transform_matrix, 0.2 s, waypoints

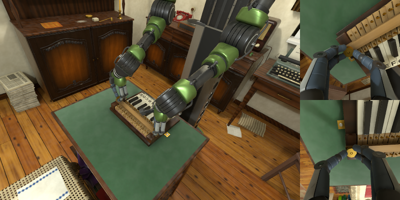R 499 -146 852, 0 0 -100, -2 100 0, 13, tips 0 -14 144, 12 15 146, -12 17 147. L 499 125 852, 1 -1 -100, -62 -78 1, 13, tips 0 14 144, 12 -17 146, -12 -15 146. Base. Camera 869 364 1397, -58 -47 -66, -70 71 11
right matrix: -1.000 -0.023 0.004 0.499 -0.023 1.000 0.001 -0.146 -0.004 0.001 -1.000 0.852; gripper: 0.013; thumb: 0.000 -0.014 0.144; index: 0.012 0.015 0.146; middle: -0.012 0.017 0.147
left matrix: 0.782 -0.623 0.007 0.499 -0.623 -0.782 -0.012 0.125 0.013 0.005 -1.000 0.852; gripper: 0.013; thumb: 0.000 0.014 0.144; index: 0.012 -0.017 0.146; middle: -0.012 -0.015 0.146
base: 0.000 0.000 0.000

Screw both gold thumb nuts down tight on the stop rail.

right matrix: -0.860 0.510 -0.005 0.498 0.510 0.860 -0.005 -0.147 0.002 -0.006 -1.000 0.854; gripper: 0.000; thumb: 0.000 0.011 0.130; index: 0.012 -0.005 0.137; middle: -0.012 -0.007 0.136
left matrix: 0.292 -0.957 -0.004 0.497 -0.957 -0.292 -0.006 0.126 0.004 0.006 -1.000 0.853; gripper: 0.000; thumb: 0.000 -0.011 0.130; index: 0.012 0.005 0.137; middle: -0.012 0.005 0.137
